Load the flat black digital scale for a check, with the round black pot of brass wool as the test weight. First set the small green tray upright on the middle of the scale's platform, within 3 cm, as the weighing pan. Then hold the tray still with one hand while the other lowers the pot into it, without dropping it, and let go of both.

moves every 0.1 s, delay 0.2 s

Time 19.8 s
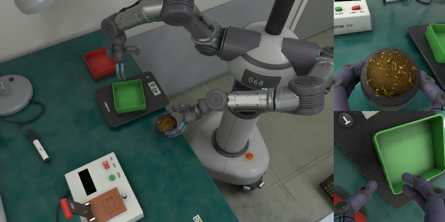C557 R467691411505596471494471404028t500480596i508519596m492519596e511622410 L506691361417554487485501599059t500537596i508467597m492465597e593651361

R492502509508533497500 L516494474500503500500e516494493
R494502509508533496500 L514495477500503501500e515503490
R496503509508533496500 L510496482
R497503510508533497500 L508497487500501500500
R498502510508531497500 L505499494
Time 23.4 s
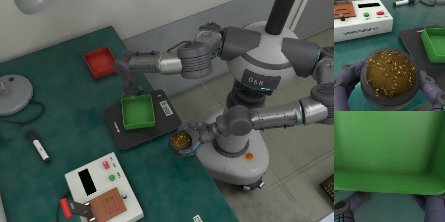C557 R475707397500600500405500470029t500480596i508520597m492519596e523642381 L516687345416554492491501600059t500537596i508467597m492465597e605650354

R509501483e513505494
R508501484e512506494
R509501484
R509501484t500499500
R509501485
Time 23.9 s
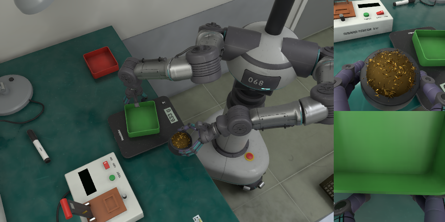C557 R479707390500600500405500470029t500479597i508520597m492519596e528643379 L516687345416554492491501600059t500537596i508467597m492465597e605650354

R509501484t500499500
R508501484t500499500
R508501485t500499500i500497499
R509501485t500500501
R509501485t500500501
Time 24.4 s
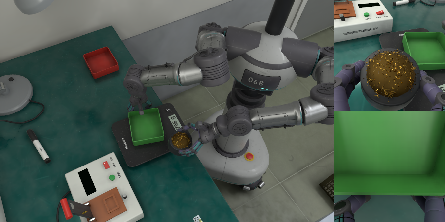C557 R483707383500600500405500470029t500479596i508520597m492519596e534644377 L516687345416554492491501600059t500537596i508467597m492465597e605650354

R508501486t500500501e507499500
R506501488t500499500e504496502
R504501492i500496499
hold
hold
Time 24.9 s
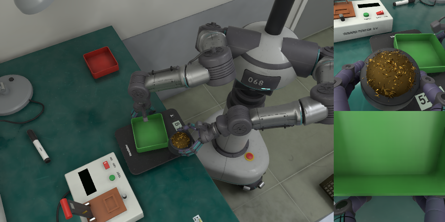C557 R486707378500600500405500470028t500480596i508520597m492519596e537644377 L516687345416554492491501600059t500537596i508467597m492465597e605650354

hold
hold
Ri500497500
R500500500t500500499i500498500 L500499500
R500498501
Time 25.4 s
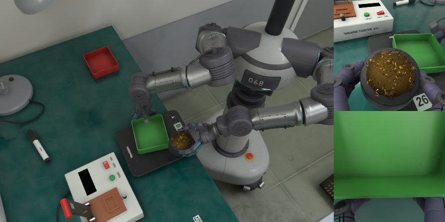C557 R486708377500600500405500470028t500479596i508517596m492519596e538644377 L516687345416554492491501600059t500537596i508467597m492465597e606650354

R498489504t500501500i500502501e498490505
R496479506500498500500e496481511
R495471503498493500500i500503500e495474517
R495467497495487499500i500502500e495474518
R494476492492478499500
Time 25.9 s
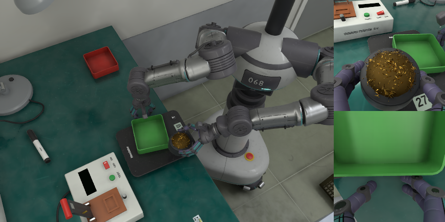C557 R485702378500600500405500468027t500480596i508518597m492519596e537640380 L516687345416554492491501600059t500537596i508467597m492465597e606651354

R492490490490471498500
R492497490489468498500
R494497491489467498500
R496496492489467499500
R497497493488467499500e481495513
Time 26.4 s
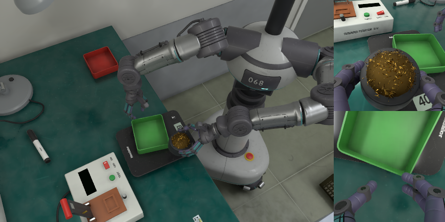C557 R481693373508598483435493424028t500480596i508519597m492519596e528628390 L516687345416554492491501600059t500537596i508467597m492465597e605650354

R498497495488467498500
R499497497489467498500
R500497500489467498500
R501498501489468498500
R501501502490471499500
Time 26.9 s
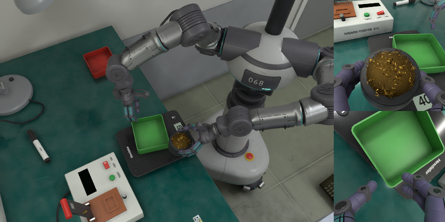C557 R481692370523594473483477404028t500480596i508519597m492519596e519626396 L516687345416554492491501600059t500537596i508467597m492465597e606650354

R500506504492475499500e485505506
R500514503495485499500
R501522501
R501520500500499500500
R500514500
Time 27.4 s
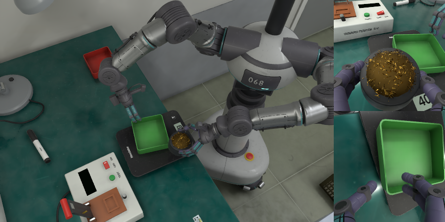C557 R481697372537589473522463410028t500480596i508519597m492519596e509629401 L516687345416554492491501600059t500537596i508467597m492465597e606650354

R500508501
hold
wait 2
Rt500504500i500496500m500497500
Rt500505500i500495500m500496500
Rt500505500i500495500m500496500
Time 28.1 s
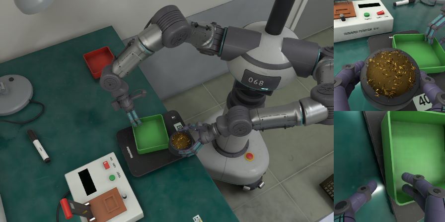C557 R481701372537589473523464410028t500480596i508519597m492519596e507631400 L516687345416554492491501600059t500537596i508467597m492465597e606650354

Rt500505500i500495500m500496500
Rt500505500i500495500m500496500
Rt500505500i500495500m500496500
Rt500505500i500495500m500496500
Rt500505500i500495500m500496500
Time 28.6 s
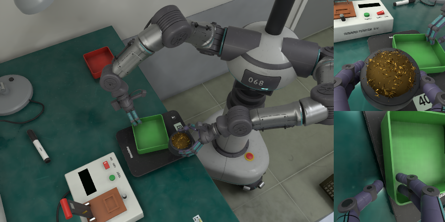C557 R481701372537589473523464410013t500488596i508512597m492513596e507631400 L516687345416554492491501600059t500537596i508467597m492465597e606650354

Rt500505500i500495500m500496500
Rt500505500i500494500m500496500
Ri500496500m500496501
Rt500500499i500499499m500496500
Rm500495500
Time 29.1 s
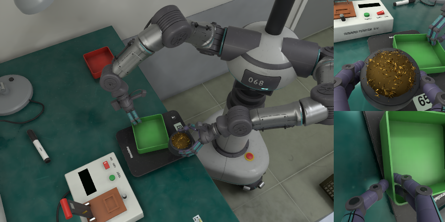C557 R481701372537589473523464410002t500494597i508507598m492508597e507631400 L516687345416554492491501600059t500537596i508467597m492465597e606650354

Rt500504498i500495498m500498499
Rt500509496i500492497m500497498
Rt500510496m500496498
R501499498500501500500m500495498
R503499495500503500500t500508497
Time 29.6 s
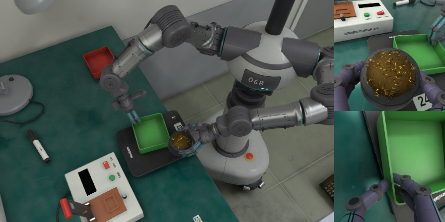C557 R481701372537589473523464410000t500495596i508506597m492506597e507631400 L516687345416554492491501600059t500537596i508467597m492465597e606650354

R505500493499504500500m500494497
R505500493499505500500
R505499493500505500500
R505499493500505500500
R504499495500504500500
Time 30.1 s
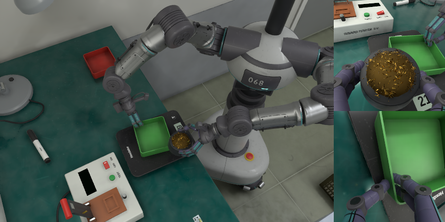C557 R483701369535589471517463409000t500495596i508506597m492506597e509630399 L516687345416554492491501600059t500537596i508467597m492465597e606650354

R501500498
hold
R500500500
hold
L496500503
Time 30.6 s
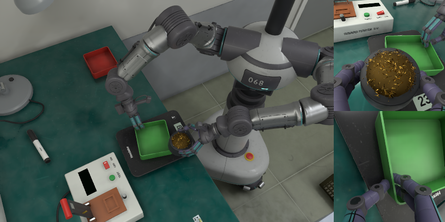C557 R484701367534589469513463408000t500496596i508506597m492506597e510630398 L516687345416554492491501600059t500537596i508467597m492465597e606650354

L488502508
L480503512
L475504514
L474504515
L474504515
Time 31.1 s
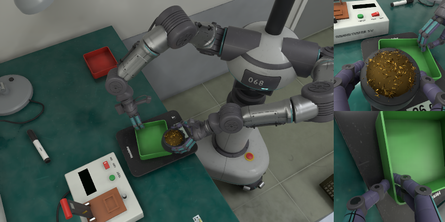C557 R484701367534589469513463408000t500496596i508506597m492506597e510630398 L509688349416554492491501600059t500537596i508467597m492465597e601651356

L477503513
L482502511
L488506507
L494511503
L499515501
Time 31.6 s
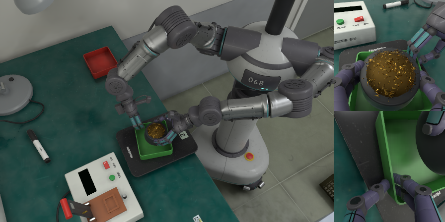C557 R484701367534589469513463408000t500496596i508506597m492506597e510630398 L497690355416554492491501600059t500537596i508467597m492465597e589657362

L501517500
L501516500
L501514500
L501509500
L500503500500501500500
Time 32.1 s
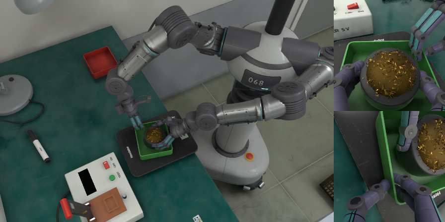C557 R484701367534589469513463408000t500496596i508506597m492506597e510630398 L497699356416554492491501600059t500537596i508467597m492465597e586661364

L500501500
hold
hold
Lt500483500i500513500m500513500
Lt500499500i500500501m500500501
